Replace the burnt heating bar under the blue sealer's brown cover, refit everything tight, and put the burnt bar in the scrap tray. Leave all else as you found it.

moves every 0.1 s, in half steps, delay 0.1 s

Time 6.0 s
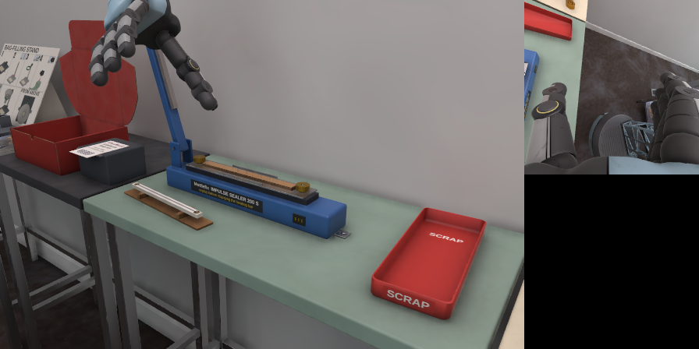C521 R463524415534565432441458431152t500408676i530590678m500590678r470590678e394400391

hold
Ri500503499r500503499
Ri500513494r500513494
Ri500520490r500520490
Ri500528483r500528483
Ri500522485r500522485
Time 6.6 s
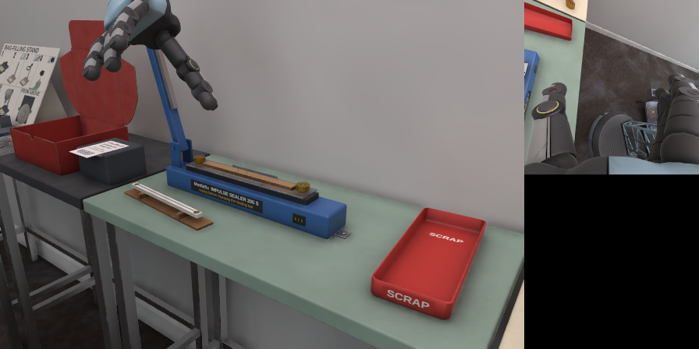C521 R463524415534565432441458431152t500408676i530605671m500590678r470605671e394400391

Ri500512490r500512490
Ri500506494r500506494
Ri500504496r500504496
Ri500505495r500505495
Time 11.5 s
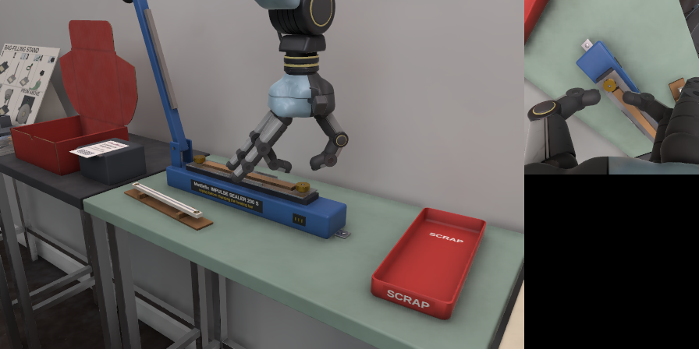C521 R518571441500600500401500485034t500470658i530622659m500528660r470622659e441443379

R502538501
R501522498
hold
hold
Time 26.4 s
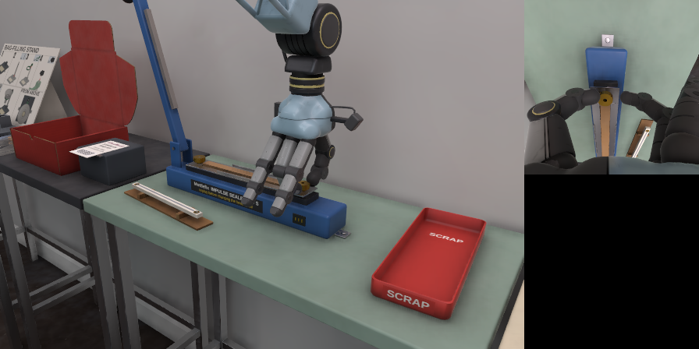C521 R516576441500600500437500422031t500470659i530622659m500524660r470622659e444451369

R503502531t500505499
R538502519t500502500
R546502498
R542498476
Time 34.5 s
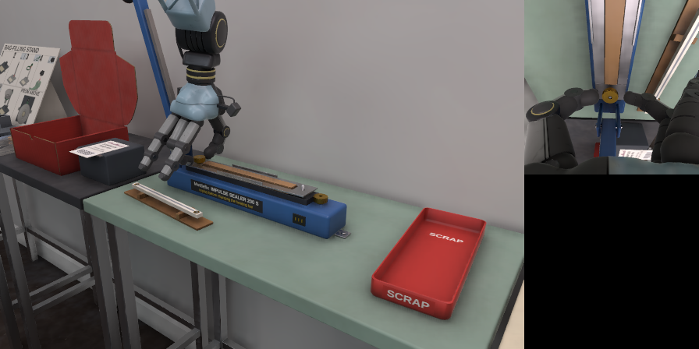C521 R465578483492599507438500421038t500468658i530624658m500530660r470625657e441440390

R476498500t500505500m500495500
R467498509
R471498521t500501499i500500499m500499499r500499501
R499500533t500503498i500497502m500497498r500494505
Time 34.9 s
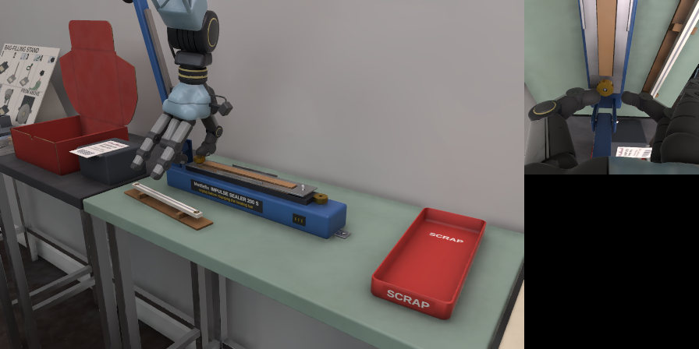C521 R460578484492599507438500421031t500471658i530624658m500525660r470625657e439438391

R532500535t500506497i500494505m500491496r500493506
R546500508t500506498i500493506r500493506
R541500477t500500501i500508493m500502502r500504496
R546498456t500498502
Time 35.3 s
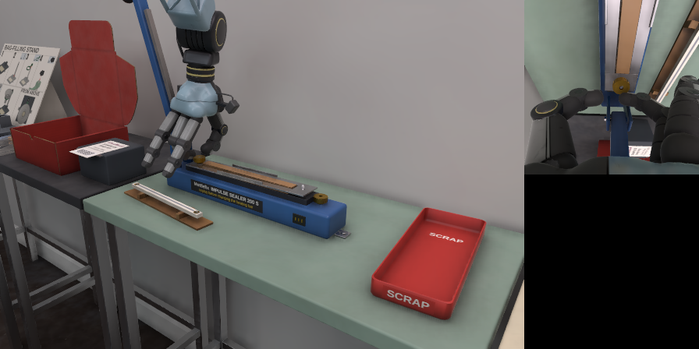C521 R464577489491599507438500421022t500476656i530614666m500521658r470618663e441441395

R554502445i500509492m500504502
R530506448500500500500m500497501
R474504472
R449496503m500499500
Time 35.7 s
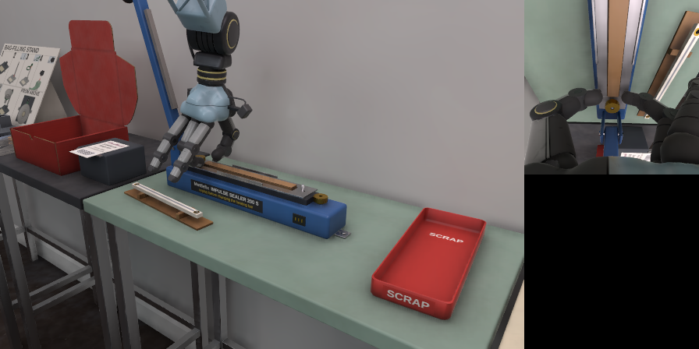C521 R468578480491599507437500422029t500473657i530624657m500526661r470624657e441441387

R454498524m500499499
R453502535t500503499
R458500532t500505499
R494500533t500505499
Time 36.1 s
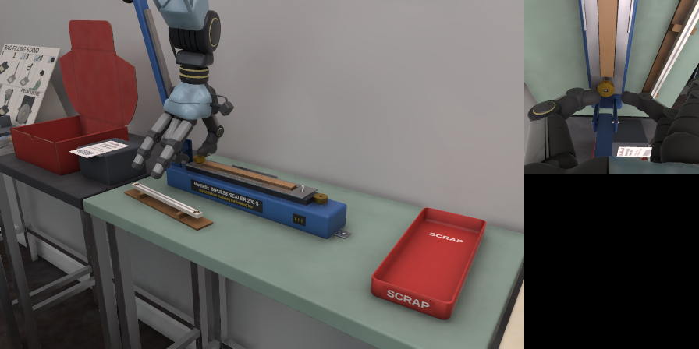C521 R459577485492599506438500422030t500472658i530624657m500525660r470624657e439438393

R534500531t500502499
R546500508
R541500477t500499500
R542500458
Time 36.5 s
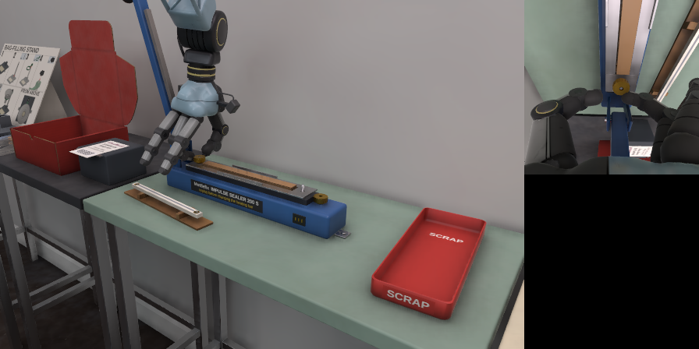C521 R465577487491599506438499422032t500474657i530624657m500529661r470624657e441441394

R542502458m500494499
R507502466
R467498474
R452496498m500499500
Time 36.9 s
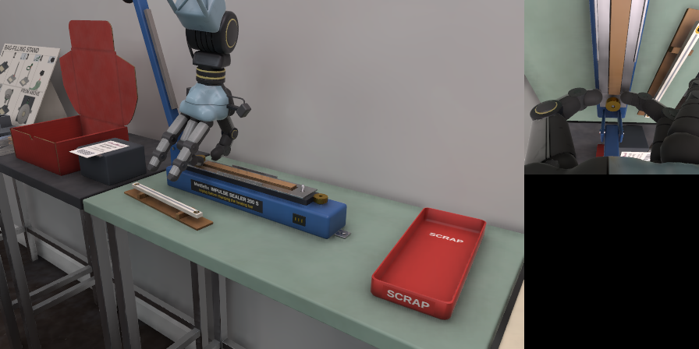C521 R469578481491599507438500422028t500473658i530624657m500524660r470624657e441442389

R458500522m500501500
R454502534t500503499m500501500
R461502531t500505499
R494500533t500505499
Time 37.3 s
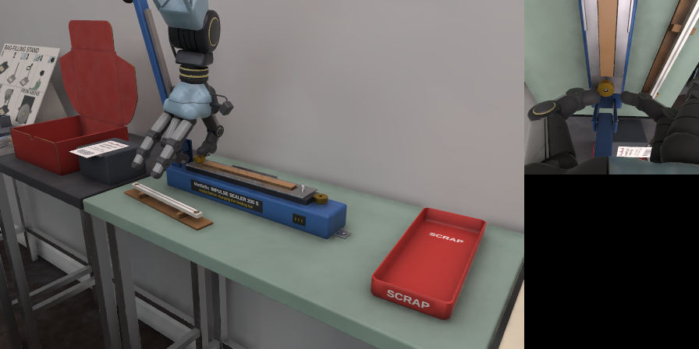C521 R460577485492599506438500422030t500471658i530624657m500524660r470624657e439438391

R531500532t500502500
R546500508
R542500478
R542500461
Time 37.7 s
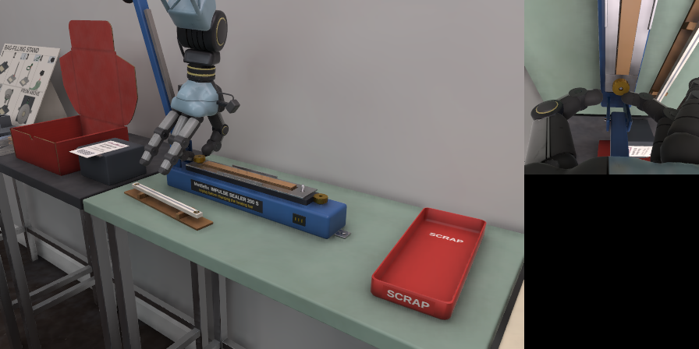C521 R465577488491599506438499422031t500474658i530624657m500528661r470624657e441441395

R540502460m500494499
R507502466m500493498
R467498474
R452496498m500499500
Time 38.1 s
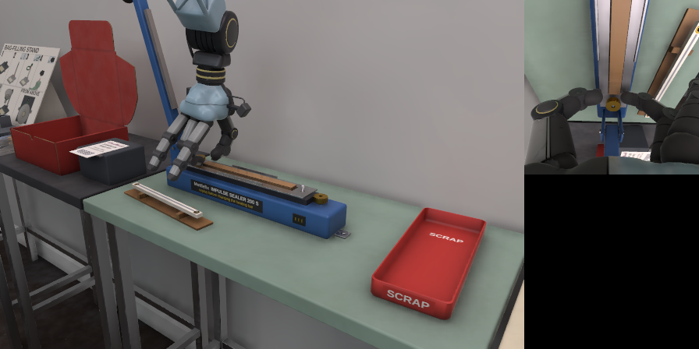C521 R469578481491599507438500422027t500474658i530624657m500524660r470624657e441442389

R456500521m500501500
R454504531t500503498
R459502530
R496500534t500505498
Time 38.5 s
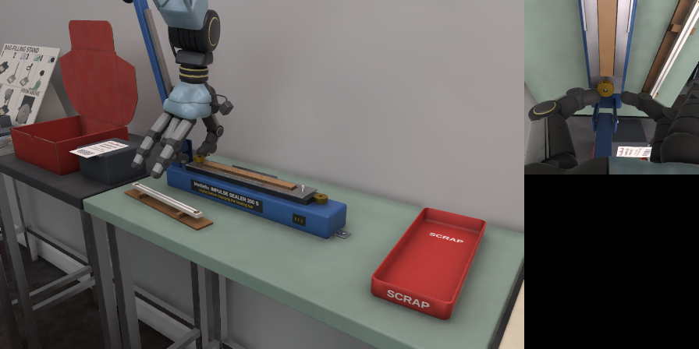C521 R460577484492599506438500422030t500471659i530624657m500524660r470624657e439438391

R532500535t500502499
R545502509
R542500478
R542498458
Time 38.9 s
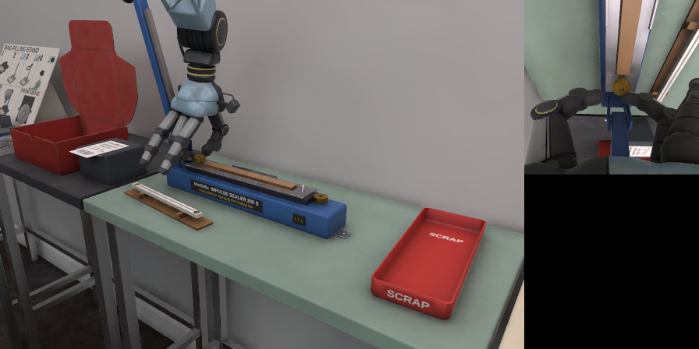C521 R465577489491599506438499422030t500474657i530624657m500528661r470624657e441441395

R543500457t500499501m500494499
R507502466m500493498
R466500476m500497499
R452498498
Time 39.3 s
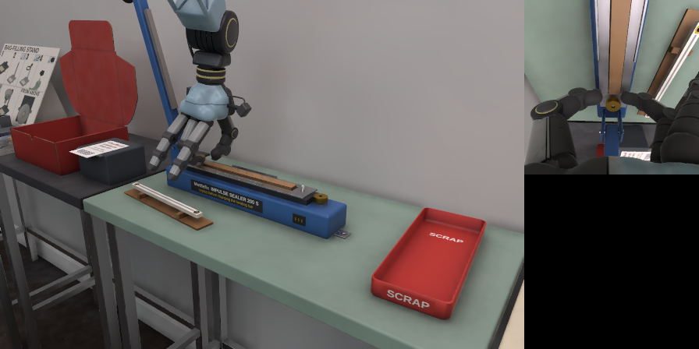C521 R469577481491599507438500422028t500473658i530624657m500524660r470624657e441441389

R456498521m500501500
R454502531t500503498
R461502531t500505498
R496500534t500505498
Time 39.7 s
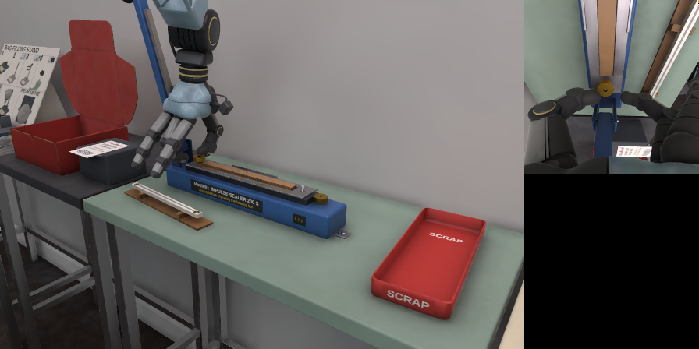C521 R460577484492599506438500422031t500471659i530624657m500525660r470624657e439438391

R532500535
R545500509t500501500
R542500478t500499500
R542500458
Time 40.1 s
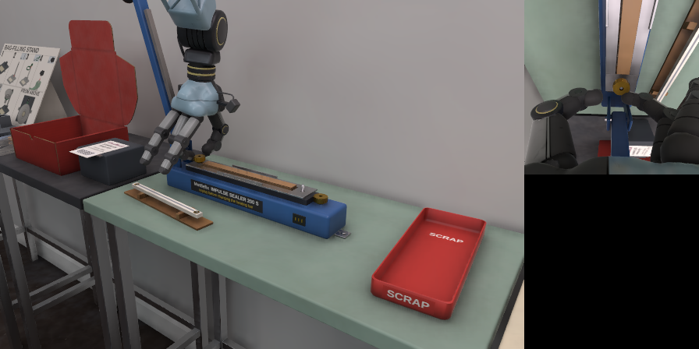C521 R465577488491599506438499422032t500474658i530624657m500530661r470624657e441441394

R541502456m500494499
R507502466m500492498
R467498477m500497499
R452498498
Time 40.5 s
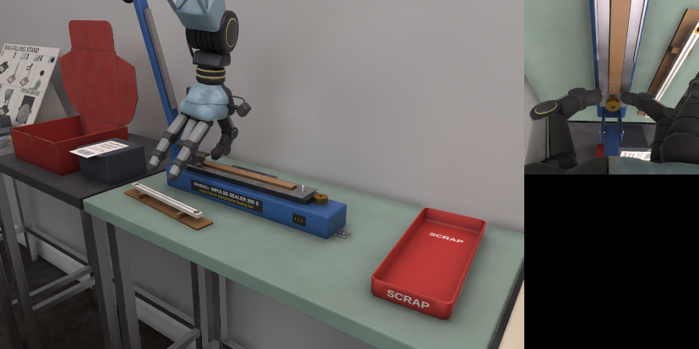C521 R469577481491599507438500422028t500473657i530624657m500524660r470624657e441441389

R456500521m500501500
R454502531t500503500
R461502531t500505499
R497500532t500505499
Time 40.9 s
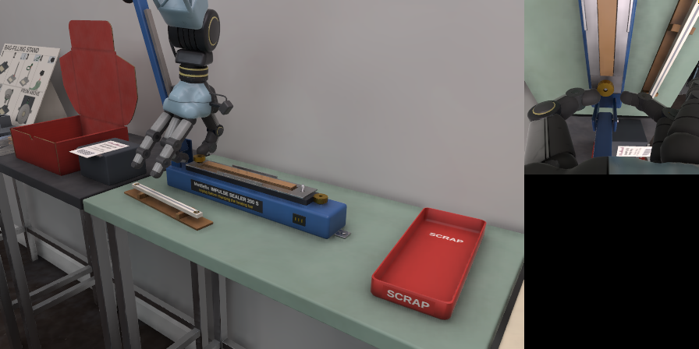C521 R459577485492599506438500422029t500472658i530624657m500524660r470624657e439437393

R531500532t500502499
R534502500
R520502465t500499500
R509502463
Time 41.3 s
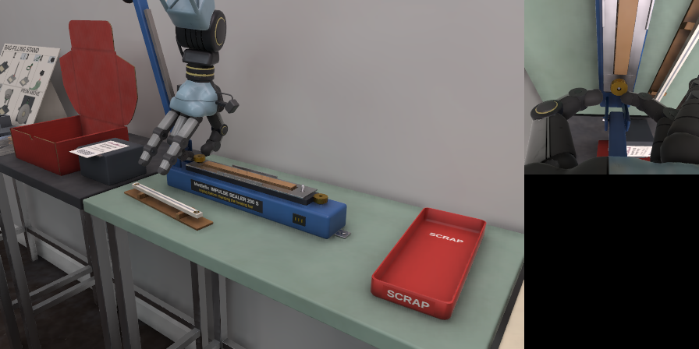C521 R464577487491599506438499422028t500474657i530624657m500525660r470624657e441440395

R504502483
hold
hold
R488496496
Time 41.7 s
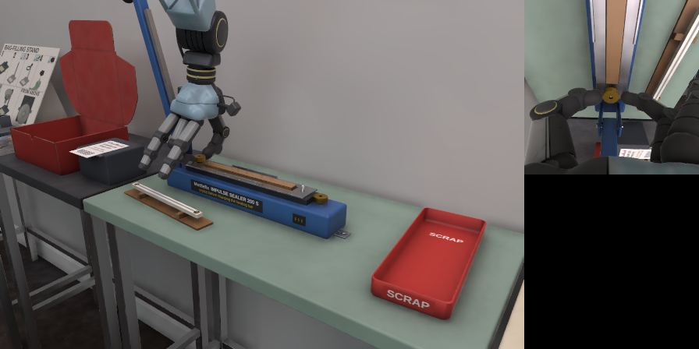C521 R465578484492599506438500422029t500473658i530624657m500525660r470624657e440440391

R475496497
R465496507
R467500519t500502500
R497502532
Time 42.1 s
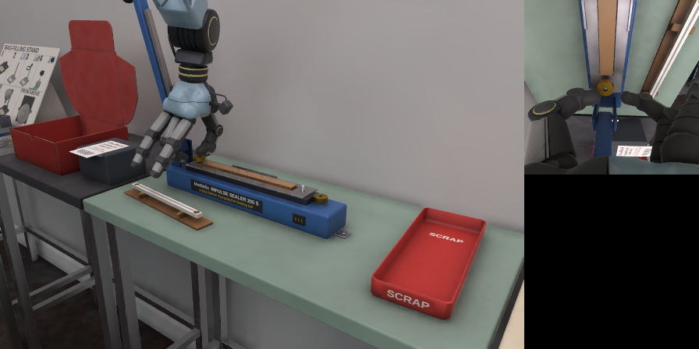C521 R459577485492599506438500422030t500472658i530624657m500525660r470624657e439437393

R530500534
R546500508
R542500478
R540498460
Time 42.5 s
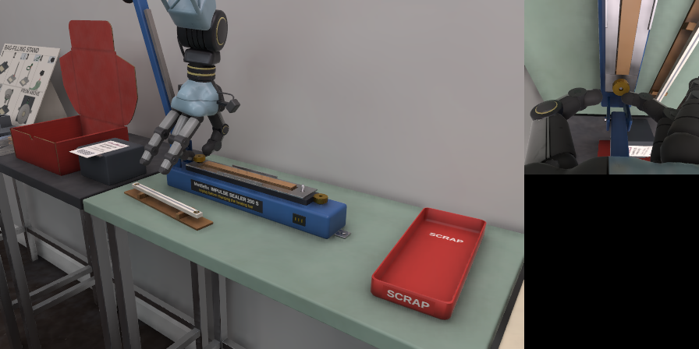C521 R465577488491599506438499422031t500473658i530624657m500528660r470624657e441441395

R542500458m500494499
R507502466
R468500475
R452498498m500499500
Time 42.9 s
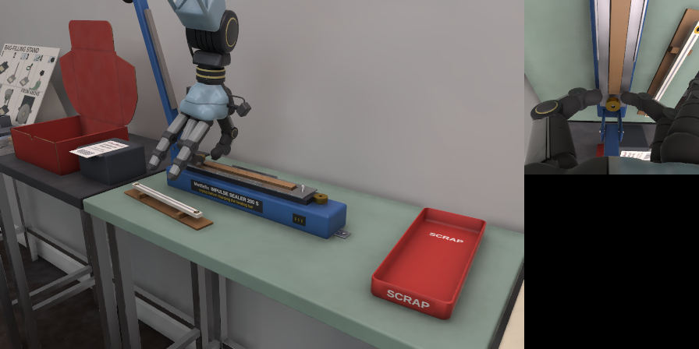C521 R469577481491599507438500422028t500473658i530624657m500524660r470624657e441441389

R456500521m500501500
R454502531m500501500
R459500530t500505498
R496500534t500505498
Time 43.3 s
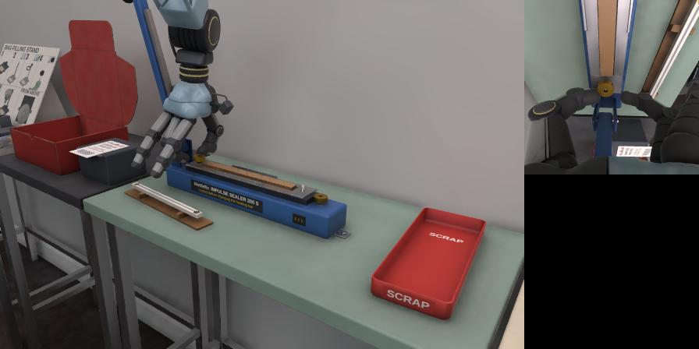C521 R459577485492599506438500422029t500472658i530625657m500525660r470624657e439437393

R532502535t500502499
R545502509
R542498478
R542498458
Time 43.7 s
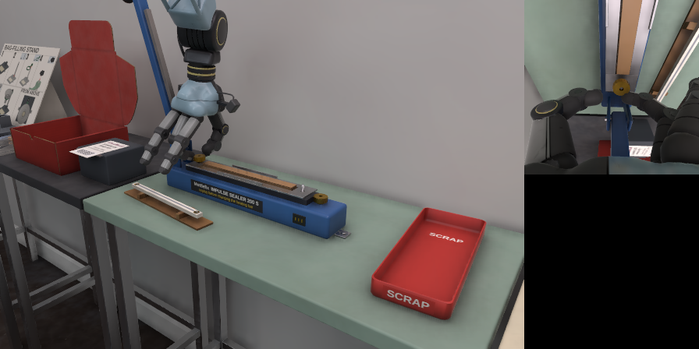C521 R465577488491599506438499422031t500474657i530624657m500528661r470624657e441441395

R542500458t500499500m500494498
R507502466m500492498
R466498476m500497499
R451498497
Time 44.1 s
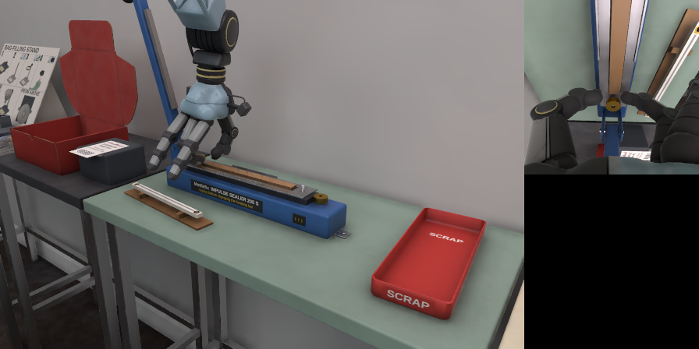C521 R467577480492599507438500422027t500473657i530625657m500524660r470624657e440440388

R456500521m500501500
R455502532t500503499
R461502531t500505499
R496500534t500505499
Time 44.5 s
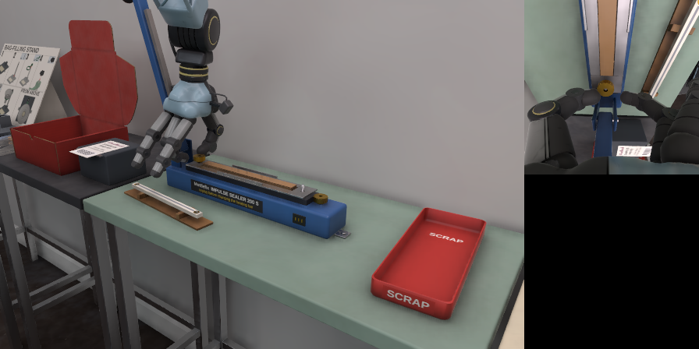C521 R460577485492599506438500422030t500471658i530625657m500524660r470624657e439437391

R531500532t500502500
R546500508
R542500478
R542500461
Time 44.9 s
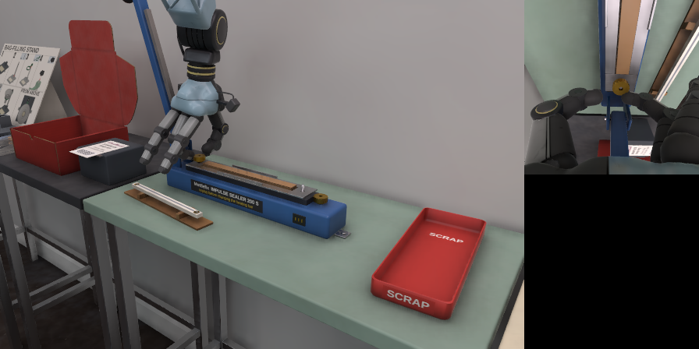C521 R465577487491599506438499422033t500474658i530625657m500530661r470624657e441441394

R542502458m500494499
R507502466m500493498
R467498474
R452498498m500499500
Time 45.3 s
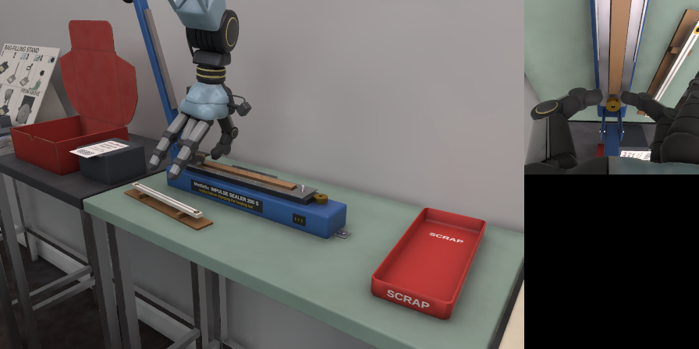C521 R467577480492599507438500422027t500474658i530625657m500524660r470624657e440440388

R456500521m500501500
R453502533
R458502532
R496502534t500504498
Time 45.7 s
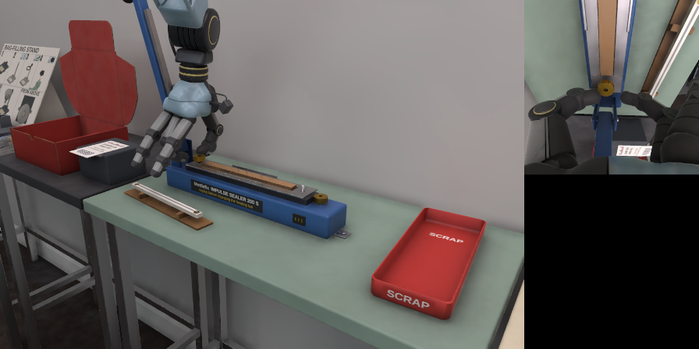C521 R460577485492599506438500422030t500472658i530625657m500524660r470624657e439437391

R533502533t500502499
R546500508t500501500
R542498478t500500501
R540498460
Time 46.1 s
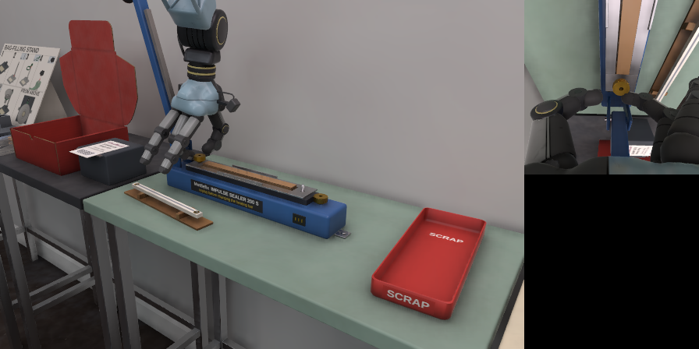C521 R465577488491599506438499422031t500474658i530625657m500528660r470624657e441440395

R539502459m500495499
R505502465m500494499
R468500475m500498500
R464498502
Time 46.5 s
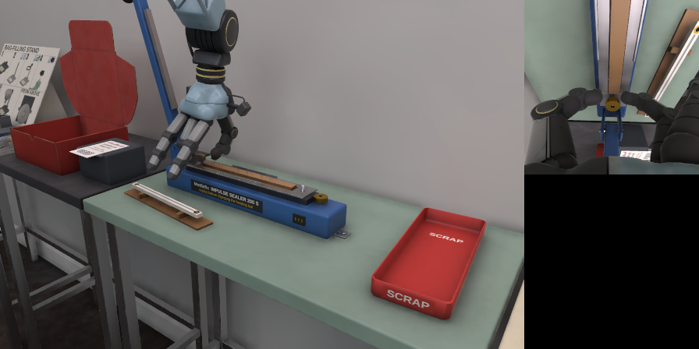C521 R469577480491599507438500422027t500474658i530625657m500524660r470624657e441441389

R480502525
R490504525t500501499
Rt500501499
hold
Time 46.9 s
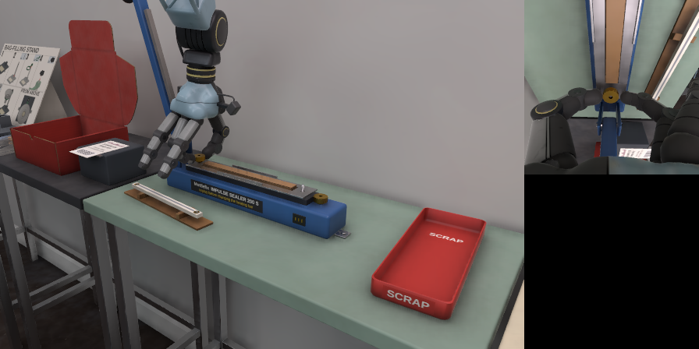C521 R465577484492599506438500422028t500473658i530625657m500524660r470624657e440439391

hold
R502502501500498500500t500501500m500498500
R500504500500496500500t500505500m500495500
R500502500500494500500
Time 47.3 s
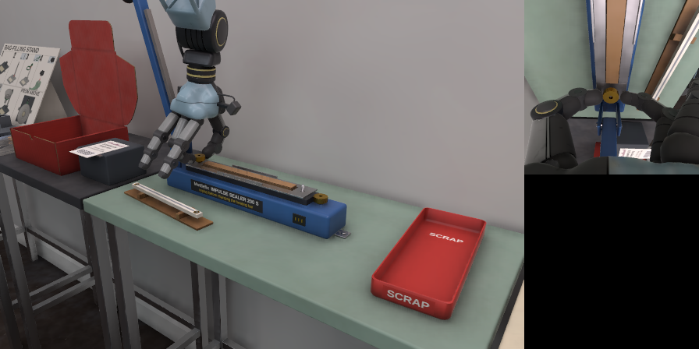C521 R465577484492599506439500421026t500474658i530625657m500523660r470624657e440440391

R500500500500494500500m500495500
R500500500500488500500t500500499m500498499r500500501
R500500500500480500500t500502498i500495504m500494497r500497503
R500500500500470500500t500505497i500493506m500490495r500493506
